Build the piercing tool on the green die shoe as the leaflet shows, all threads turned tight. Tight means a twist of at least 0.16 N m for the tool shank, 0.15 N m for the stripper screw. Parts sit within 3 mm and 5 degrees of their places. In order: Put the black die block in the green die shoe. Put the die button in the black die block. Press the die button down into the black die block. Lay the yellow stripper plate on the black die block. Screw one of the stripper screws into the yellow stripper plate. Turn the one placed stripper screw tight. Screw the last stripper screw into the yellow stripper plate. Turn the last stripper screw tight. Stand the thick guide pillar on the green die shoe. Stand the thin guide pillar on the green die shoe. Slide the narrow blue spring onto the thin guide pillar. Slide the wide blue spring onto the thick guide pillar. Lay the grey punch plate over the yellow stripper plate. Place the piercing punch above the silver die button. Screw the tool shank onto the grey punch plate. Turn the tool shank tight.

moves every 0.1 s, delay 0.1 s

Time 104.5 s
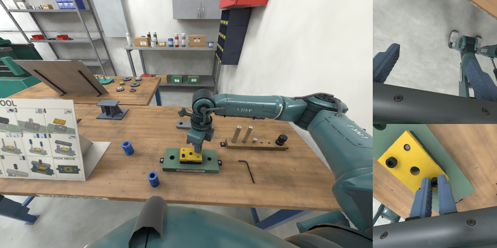C541 R511603326500600500557500582011e586550317 L391589269500600500598500522097e369543197 E487541

R500500500500556500500e500500500
R500500500500556500500
R500500500500556500500
R500500500500556500500
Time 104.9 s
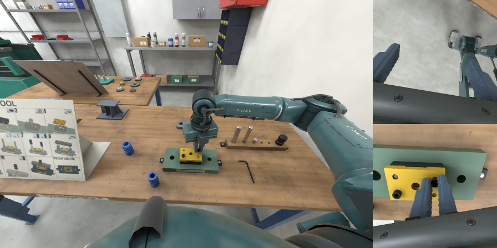C541 R511603326500600500599500512011e586551317 L391589269500600500598500522097e369543197 E487541

R500501500500556500500
R500501500499556500500
R500501500499556500500
R500501500500555500500
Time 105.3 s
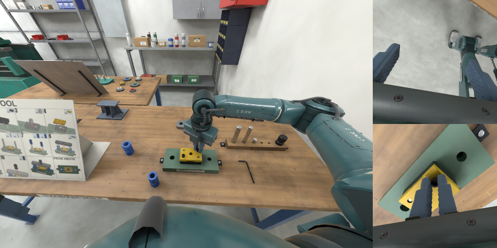C541 R511603326500600500575500434011e586553317 L391589269500600500598500522097e369543197 E487541

R499501501500555500500
R499501501500556500500
R499501501500556500500e500501500
R499501501500556500500
